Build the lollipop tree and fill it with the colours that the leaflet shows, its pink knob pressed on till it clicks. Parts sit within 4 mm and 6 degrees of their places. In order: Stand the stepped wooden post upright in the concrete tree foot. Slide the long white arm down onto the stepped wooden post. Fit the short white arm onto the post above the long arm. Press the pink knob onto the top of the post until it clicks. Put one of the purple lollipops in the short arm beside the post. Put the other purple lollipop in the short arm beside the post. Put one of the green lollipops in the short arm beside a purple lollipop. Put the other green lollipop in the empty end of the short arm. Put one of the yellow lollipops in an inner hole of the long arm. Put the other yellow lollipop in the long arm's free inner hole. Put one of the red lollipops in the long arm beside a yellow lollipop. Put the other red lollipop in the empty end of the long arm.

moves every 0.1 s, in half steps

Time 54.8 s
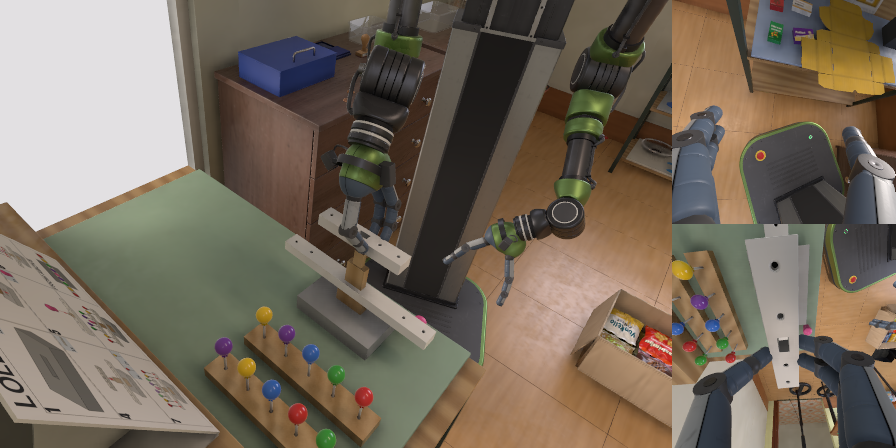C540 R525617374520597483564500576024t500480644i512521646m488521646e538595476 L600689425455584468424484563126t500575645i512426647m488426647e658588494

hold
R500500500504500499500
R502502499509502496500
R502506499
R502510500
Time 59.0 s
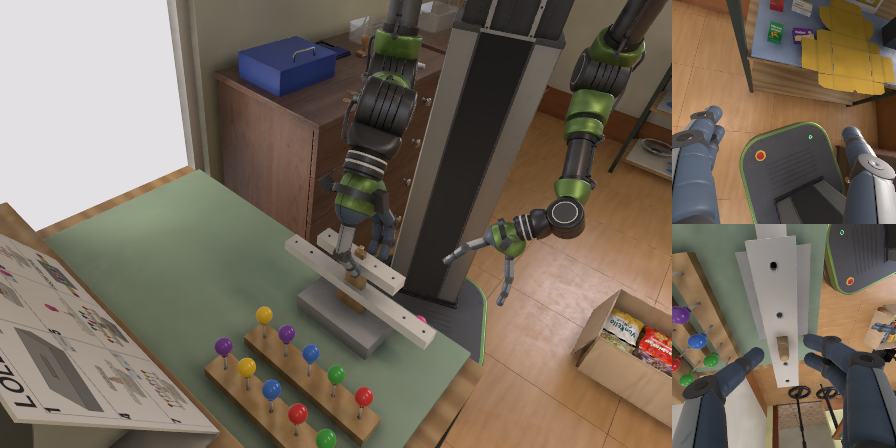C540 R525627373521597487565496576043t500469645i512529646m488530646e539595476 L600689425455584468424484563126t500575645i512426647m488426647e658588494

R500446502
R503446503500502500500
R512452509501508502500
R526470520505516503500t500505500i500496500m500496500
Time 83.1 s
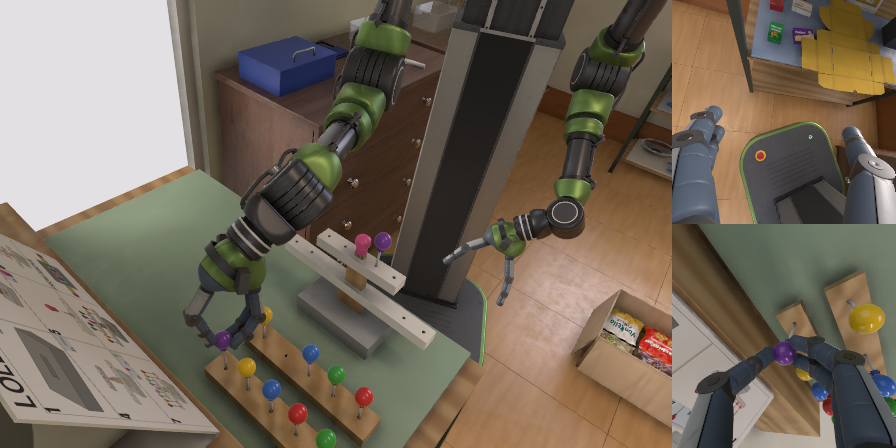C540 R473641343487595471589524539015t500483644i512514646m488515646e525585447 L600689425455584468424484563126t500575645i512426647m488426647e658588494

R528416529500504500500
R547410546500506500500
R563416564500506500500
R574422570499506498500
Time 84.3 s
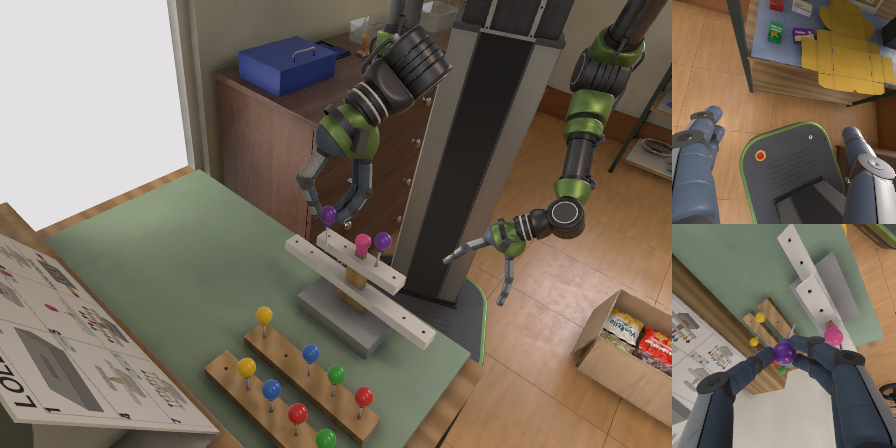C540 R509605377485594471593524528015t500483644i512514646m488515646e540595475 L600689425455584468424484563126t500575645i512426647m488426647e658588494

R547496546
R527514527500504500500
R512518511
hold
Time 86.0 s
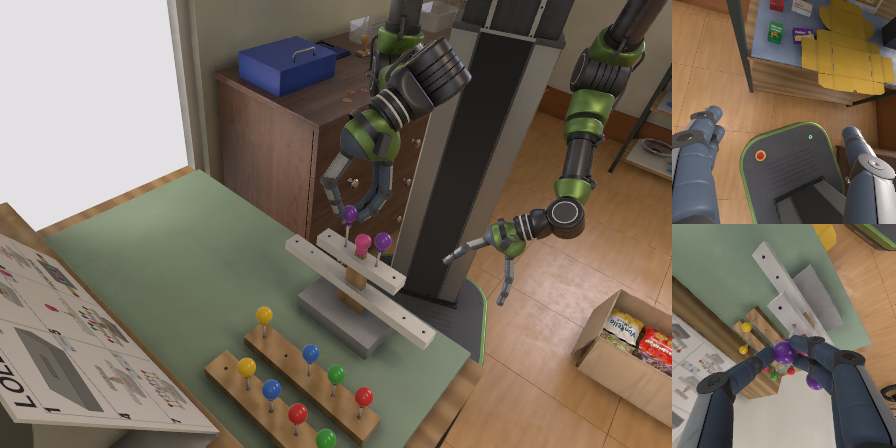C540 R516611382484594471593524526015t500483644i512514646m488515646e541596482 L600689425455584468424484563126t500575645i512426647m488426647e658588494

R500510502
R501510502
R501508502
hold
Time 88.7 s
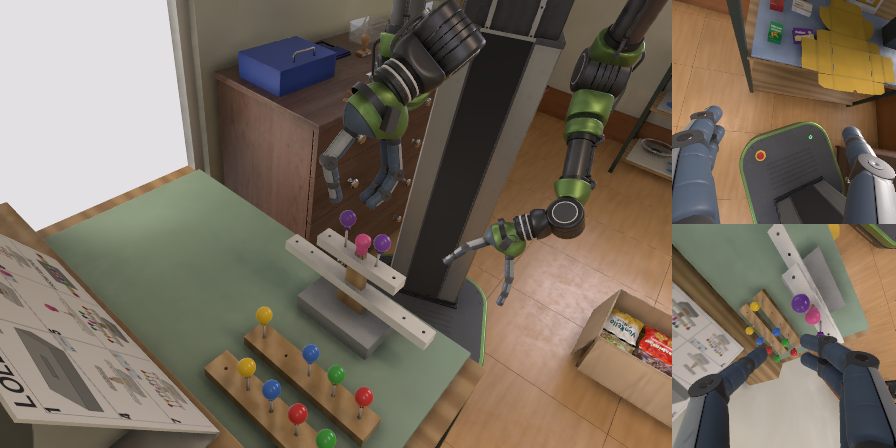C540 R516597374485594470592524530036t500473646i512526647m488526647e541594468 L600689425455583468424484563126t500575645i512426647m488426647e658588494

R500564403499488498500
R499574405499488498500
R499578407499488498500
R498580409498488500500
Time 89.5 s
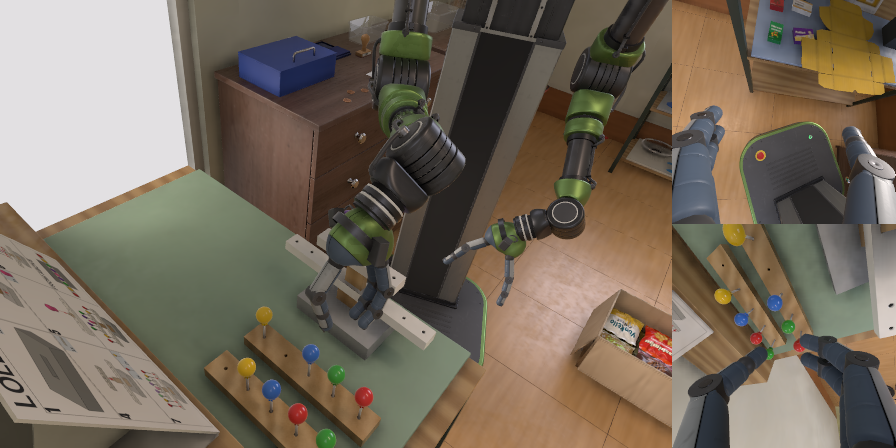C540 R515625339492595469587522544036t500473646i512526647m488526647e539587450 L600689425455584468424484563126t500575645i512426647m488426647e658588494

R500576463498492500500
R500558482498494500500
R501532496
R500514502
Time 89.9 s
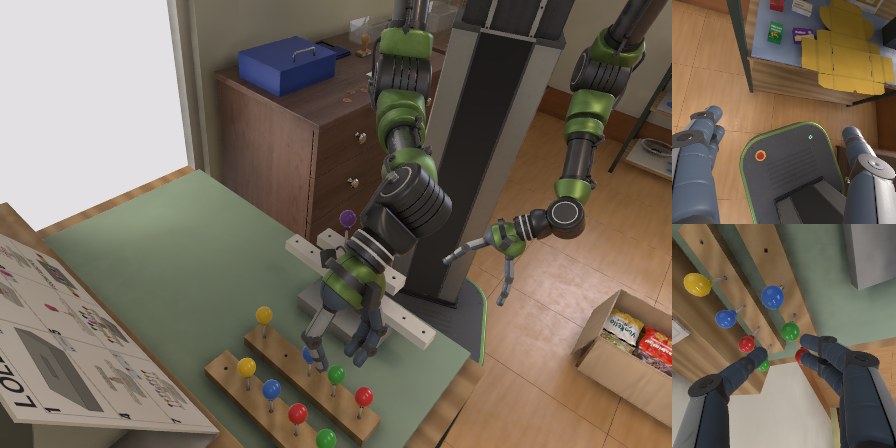C540 R515637334494595468585521547036t500473646i512526647m488526647e538586446 L600689425455584468424484563126t500575645i512426647m488426647e658588494

hold
R500500502
hold
R502500500
R500510502
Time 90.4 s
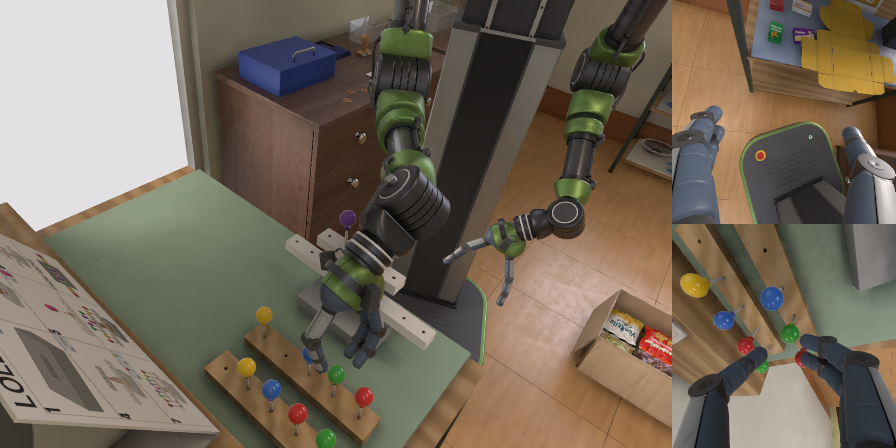C540 R515637334494594468585521547036t500473646i512526647m488526647e538586446 L600689425455584468424484563126t500575645i512426647m488426647e658588494

R500520502
R499532504
R500536502
R500532502
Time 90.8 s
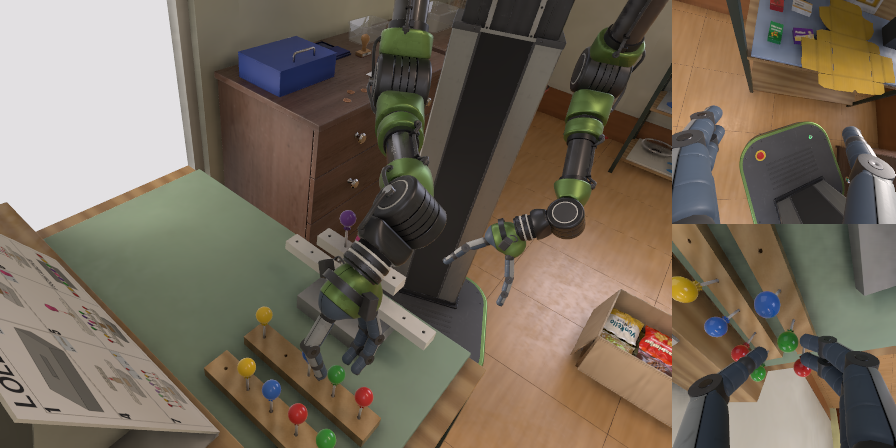C540 R515642334494594468585521547036t500473646i512526647m488526647e538586446 L600689425455584468424484563126t500575645i512426647m488426647e658588494

R500522502
R500512502
hold
hold
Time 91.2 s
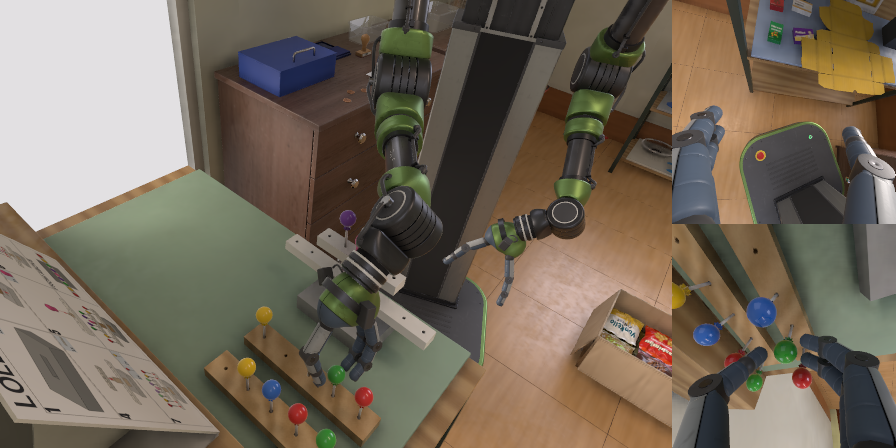C540 R515646334494594468585521547036t500473646i512526647m488526647e538585446 L600689425455584468424484563126t500575645i512426647m488426647e658588494

Rt500505500i500496500m500496500
Rt500506500i500495500m500495500
Rt500506500i500495500m500495500
Rt500506500i500495500m500495500
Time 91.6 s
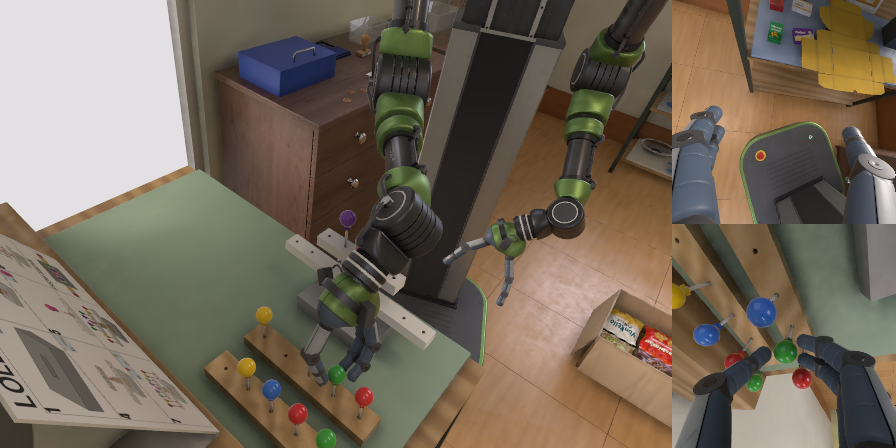C540 R515646334494594468585521547027t500478646i512522647m488522647e538585446 L600689425455584468424484563126t500575645i512426647m488426647e658588494

Rt500506500i500495500m500495500
Rt500506500i500495500m500495500
Rt500503500i500495500m500495500
Rt500505498i500497499m500497499
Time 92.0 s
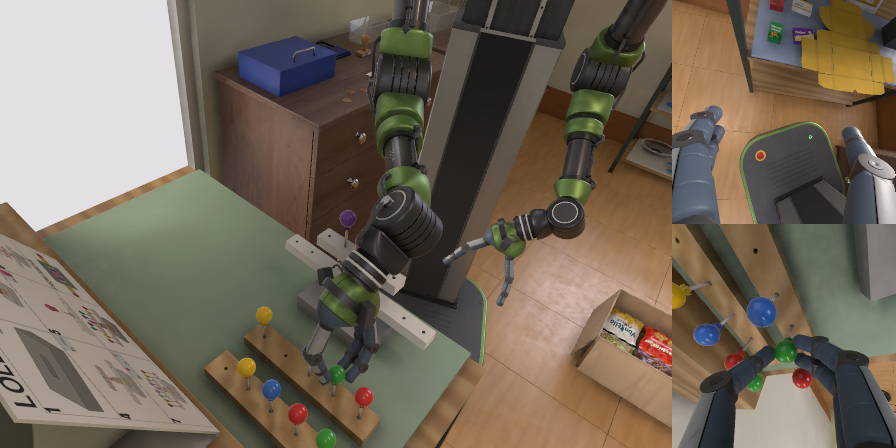C540 R515646334494594468585522547019t500482646i512518647m488518647e538585446 L600689425455584468424484563126t500575645i512426647m488426647e658588494

Rt500513494i500491496m500491496
Rt500521490i500486494m500486494
R500496502t500521489i500484493m500484493
R501482502i500484494m500484494
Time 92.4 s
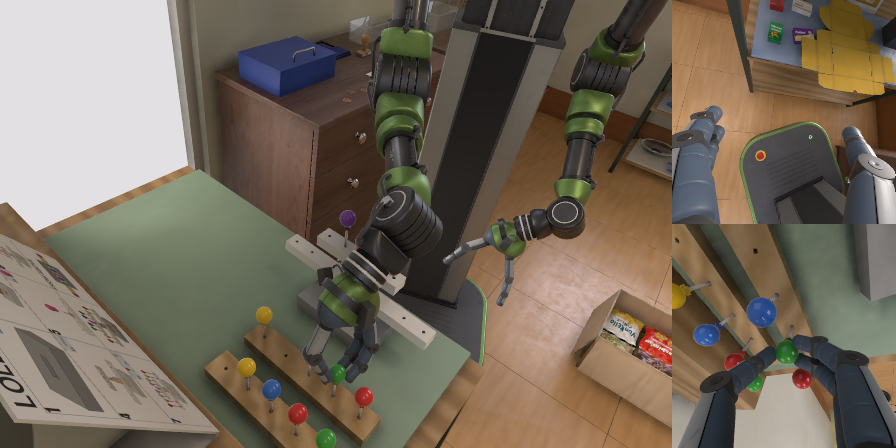C540 R515646334494594468585521547015t500485645i512517646m488517646e538585446 L600689425455584468424484563126t500575645i512426647m488426647e658588494

R501466502t500519491
R503446505500502500500i500483494m500483494
R504432509500504500500
R513416524502508500500
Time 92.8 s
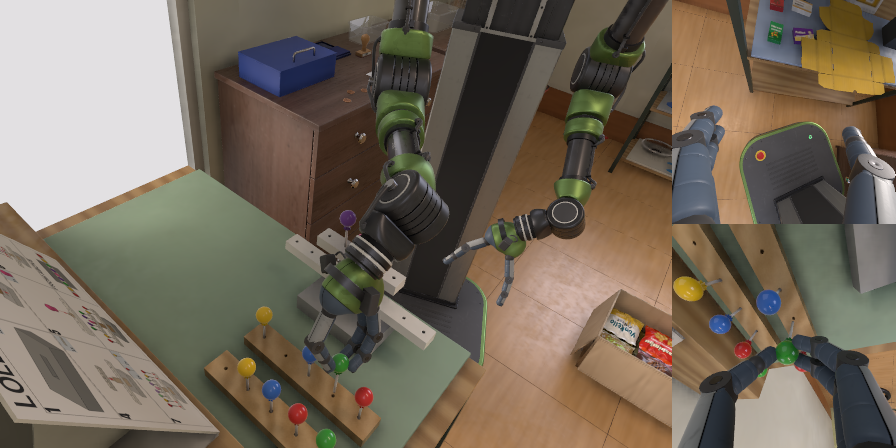C540 R515638334494594468586522546015t500485644i512517646m488517646e538586447 L600689425455584468424484563126t500575645i512426647m488426647e658588494

R524406538501510502500
R536404556501512502500
R544410568501514504500
R550418577503516505500
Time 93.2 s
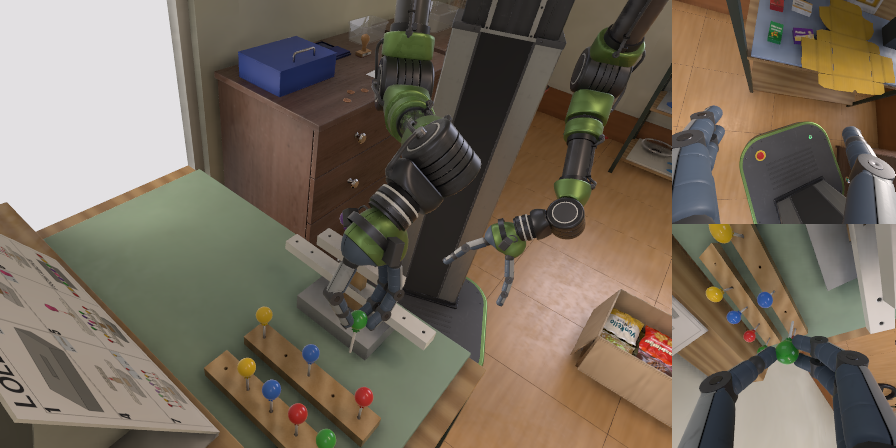C540 R521621342490594469589523541015t500485644i512517646m488517646e541588452 L600689425455584468424484563126t500575645i512426647m488426647e658588494

R553424582503516503500
R554428584503514503500
R553434582503514503500
R548446575503512503500
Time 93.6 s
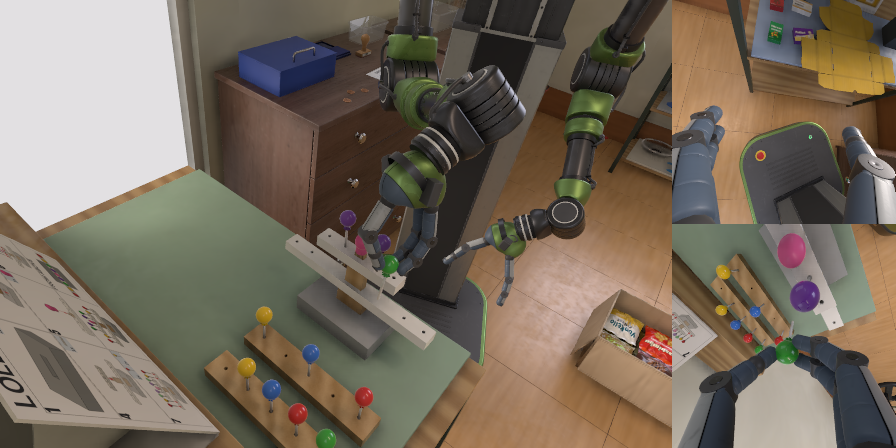C540 R530608357485595471591524533015t500485644i512517646m488517646e545591458 L600689425455583468424484563126t500575645i512426647m488426647e658588494

R540464565501510502500
R527490545501508502500
R516510526
R506514512
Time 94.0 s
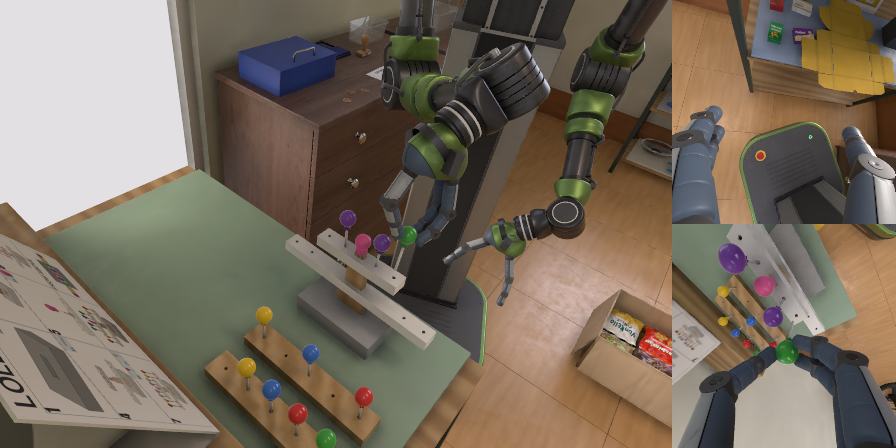C540 R536605365483595472593525528015t500485644i512517646m488517646e546592462 L600689425455583468424484563126t500575645i512426647m488426647e658588494

hold
hold
hold
hold
R500500500502500499500
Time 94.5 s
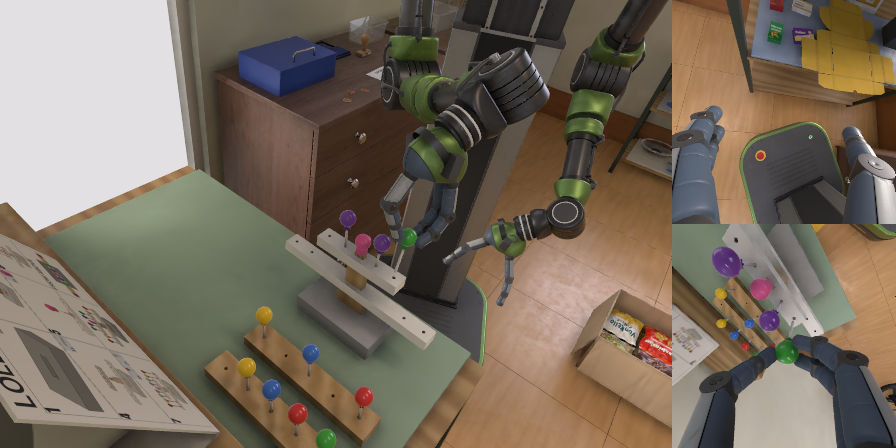C540 R536606366483595473593525528015t500485644i512517646m488517646e546592463 L600689425455584468424484563126t500575645i512426647m488426647e658588494

R498504500505500497500t500518493i500483493m500483493
R499508498507500496500
R498510500
R498510500
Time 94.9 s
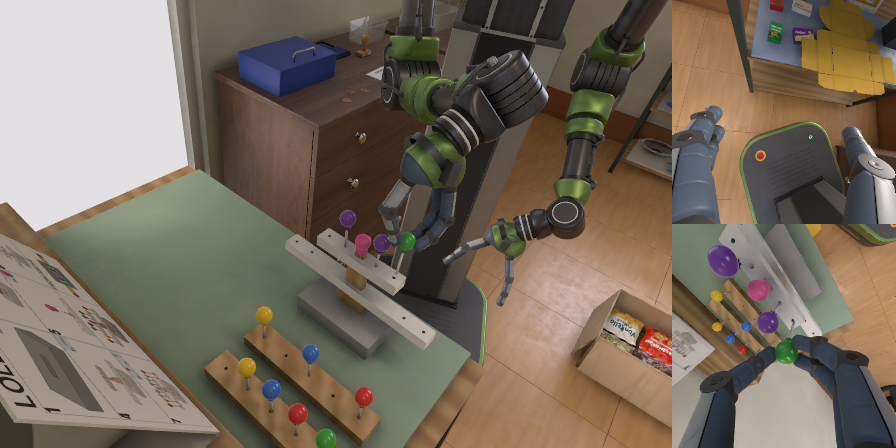C540 R536608365485596476593522529015t500484645i512517646m488517646e546592461 L600689425455584468424484563126t500575645i512426647m488426647e658588494

R500510502
R500510502
R499510504
R499512504
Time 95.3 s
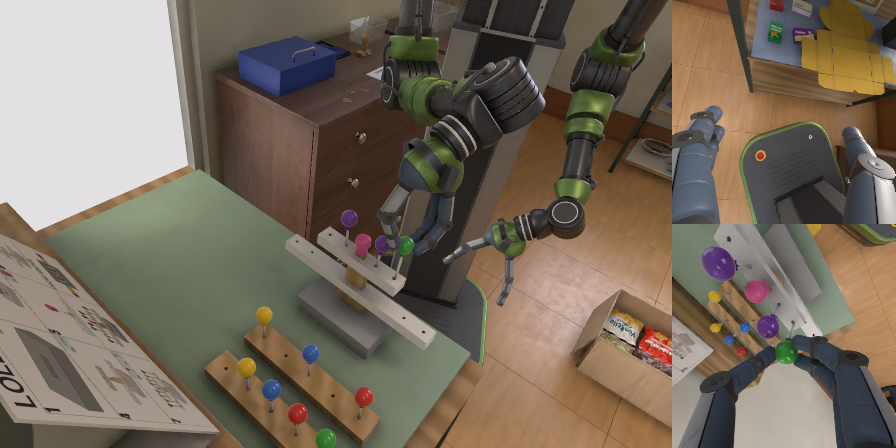C540 R536610365485596476593522529015t500484645i512517646m488516646e546592462 L600689425455584468424484563126t500575645i512426647m488426647e658588494

R500512502
R500498502
hold
hold
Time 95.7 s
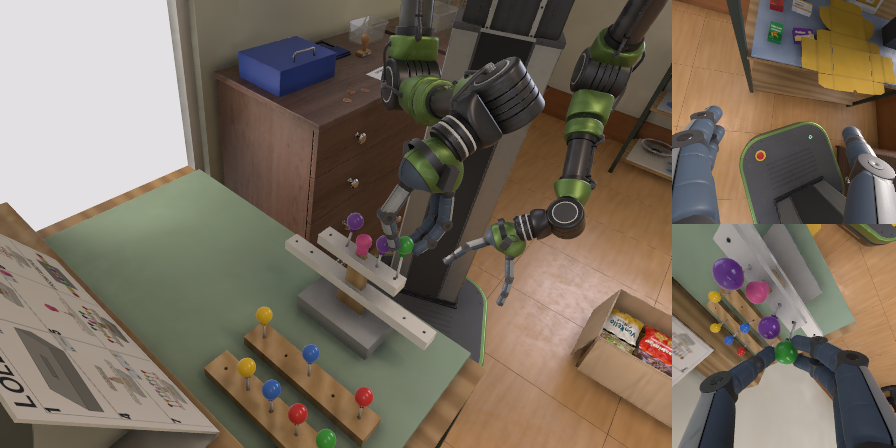C540 R536610365485596476593522529015t500484645i512516646m488516646e546592462 L600689425455583468424484563126t500575645i512426647m488426647e658588494

hold
hold
Rt500520491m500485494
hold
R499494504
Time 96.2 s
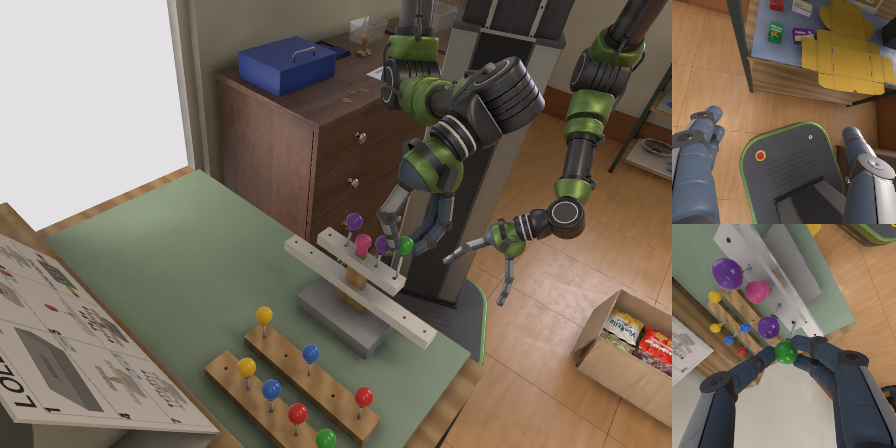C540 R536610365485596476593522529015t500484645i512516646m488516646e546592462 L600689425455583468424484563126t500575645i512426647m488426647e658588494

R499484504
R500482502
R500486502
hold
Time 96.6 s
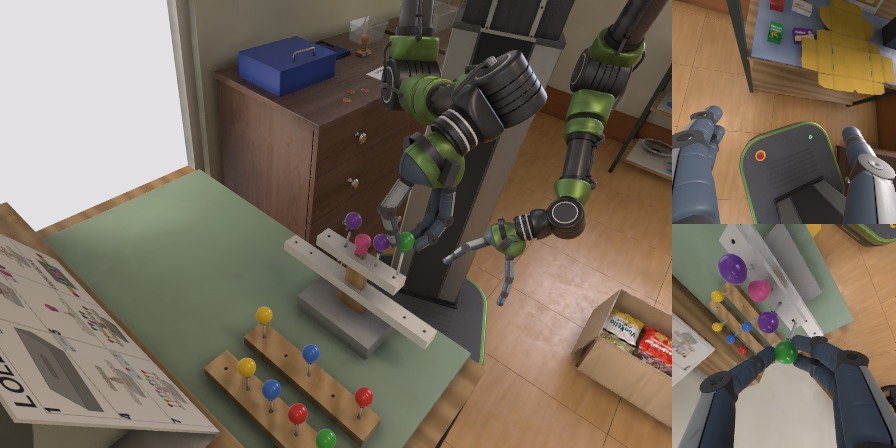C540 R536607365485596476593522529015t500484645i512516646m488516646e546592461 L600689425455584468424484563126t500575645i512426647m488426647e658588494

hold
hold
hold
R501500502499500506500
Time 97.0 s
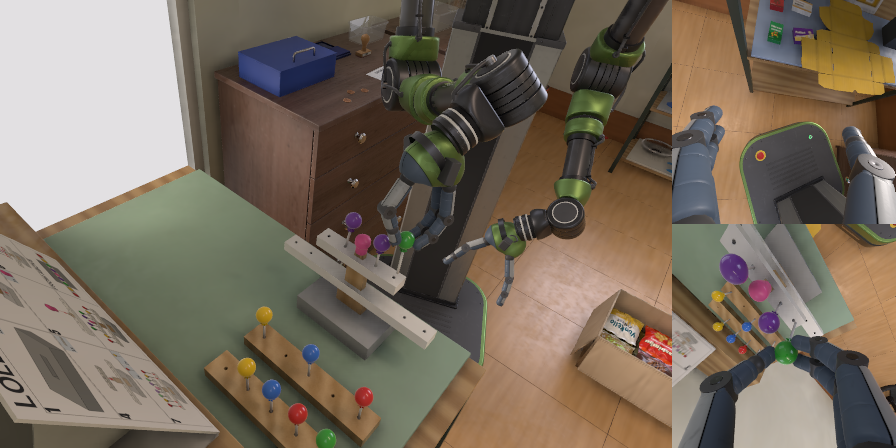C540 R536607365485596476593522529015t500484645i512516646m488516646e546592461 L600689425455584468424484563126t500575645i512426647m488426647e658588494

R504502501498500510500
R504504501497500512500
R504506501497500512500
R501508502
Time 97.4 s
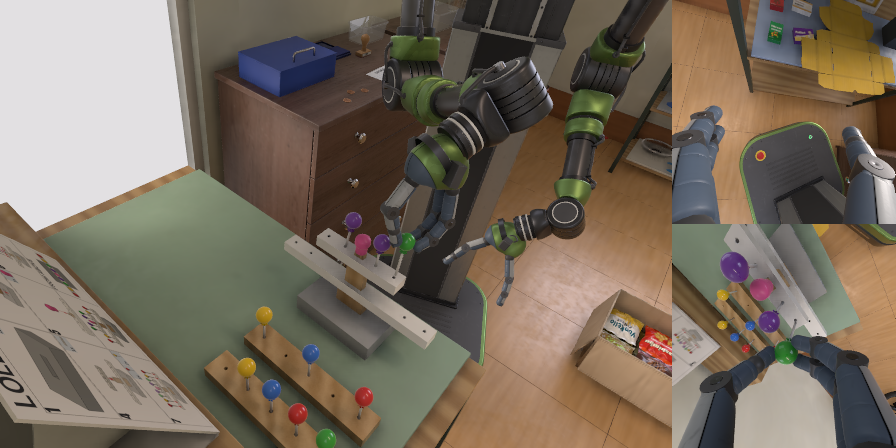C540 R536608365479595475592528529015t500484645i512516646m488516646e547592462 L600689425455584468424484563126t500575645i512426647m488426647e658588494

R501510504
R499512504
R500512502
R500512502
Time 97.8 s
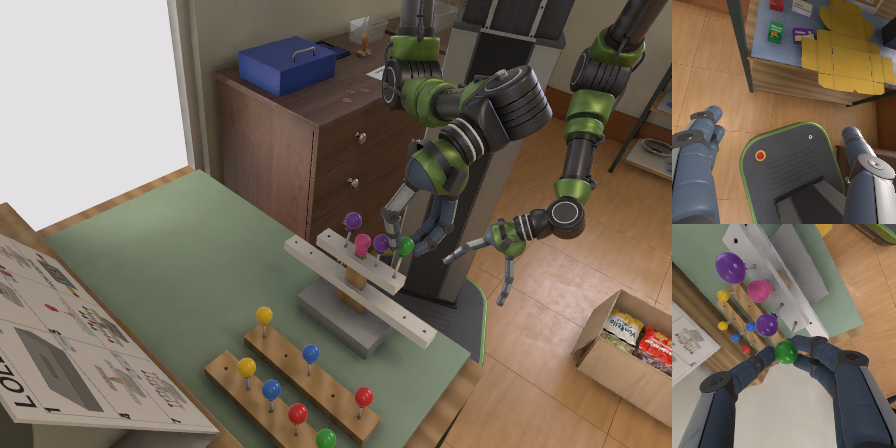C540 R536610365477594475591530528015t500484645i512516646m488516646e547592463 L600689425455584468424484563126t500575645i512426647m488426647e658588494

R500512502
R498512501
R498510500
hold
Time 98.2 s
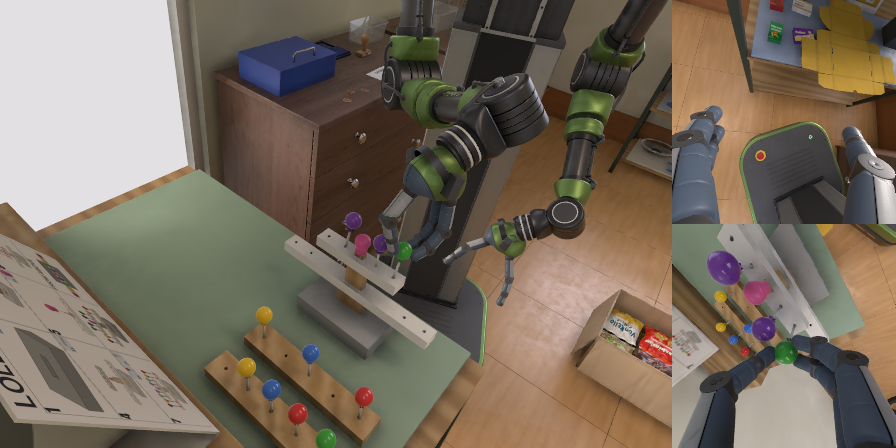C540 R536612365477594475591530528015t500484645i512516646m488516646e547592464 L600689425455584468424484563126t500575645i512426647m488426647e658588494

R500502502
hold
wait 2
Rt500514494i500489496m500489496
Rt500504498i500497499m500497499
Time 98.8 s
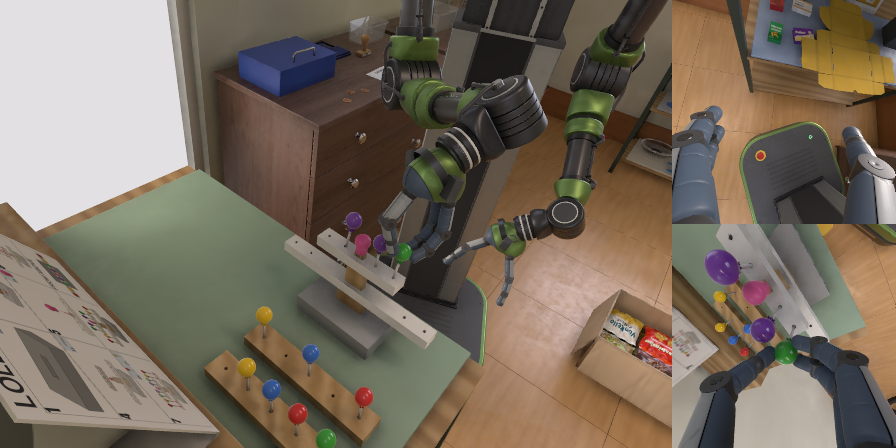C540 R536613365477594475591530528016t500484645i512516646m488516646e547592464 L600689425455584468424484563126t500575645i512426647m488426647e658588494

Rt500499500i500501500m500501500
Rt500498500i500502500m500502500
Rt500497500i500503500m500503500
Rt500495500i500504500m500504500
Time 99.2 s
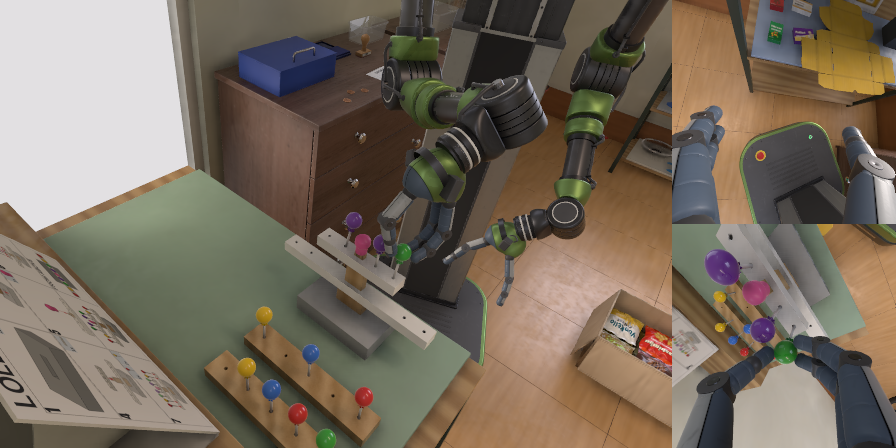C540 R536613365477594475591530528022t500481645i512519646m488519646e547592464 L600689425455584468424484563126t500575645i512426647m488426647e658588494

Rt500491500i500509500m500509500
Rt500493500i500506501m500506501
hold
hold
R500494502
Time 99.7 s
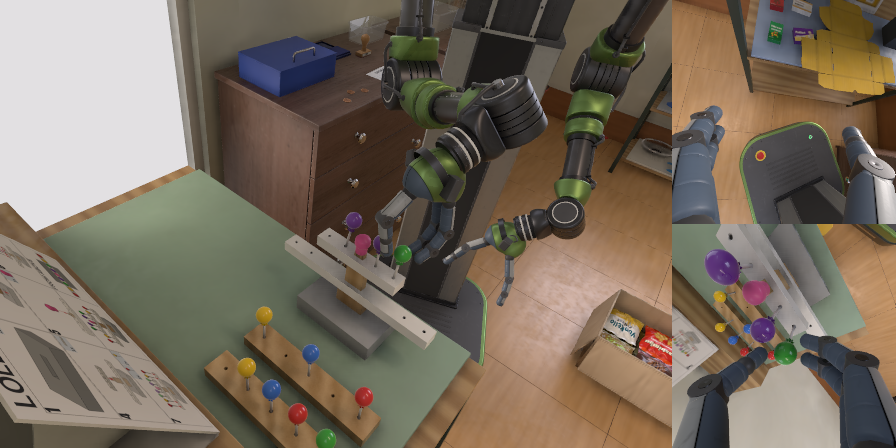C540 R536613365477594475591530528036t500473645i512526647m488526647e547592464 L600689425455584468424484563126t500575645i512426647m488426647e658588494

R500480502
R500464502
R500450502
R498446500
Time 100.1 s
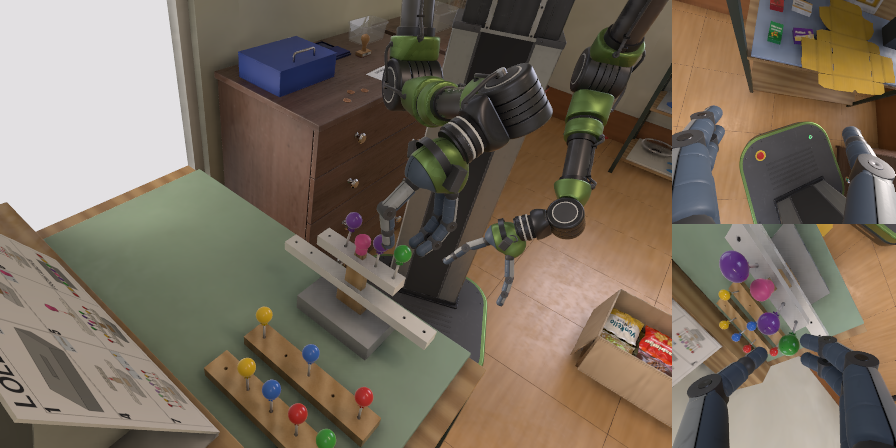C540 R536608365477594475591530528036t500473645i512526647m488526647e547592462 L600689425455584468424484563126t500575645i512426647m488426647e658588494

R493446486500494500500
R485458468502486500500
R472484442501478502500
R465512420500474502500
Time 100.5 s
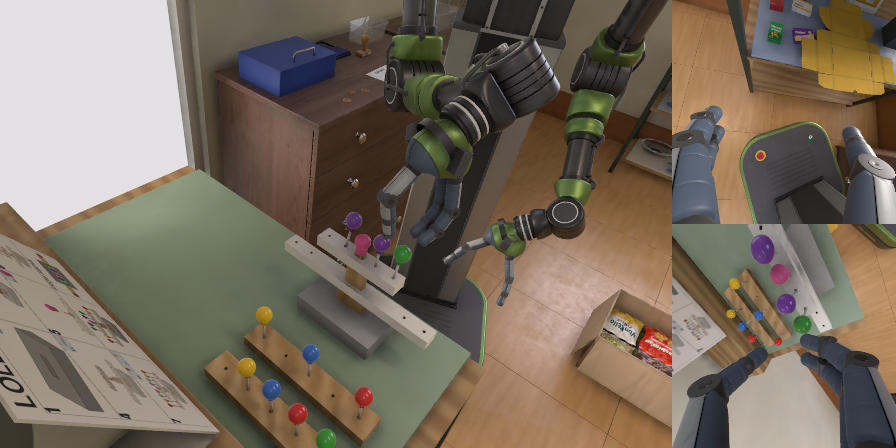C540 R534600359479594474589530535036t500473645i512526647m488526647e547590457 L600689425455583468424484563126t500575645i512426647m488426647e658588494

R459538409500472502500
R458552404500470502500
R456562404500468502500
R458566406500466502500
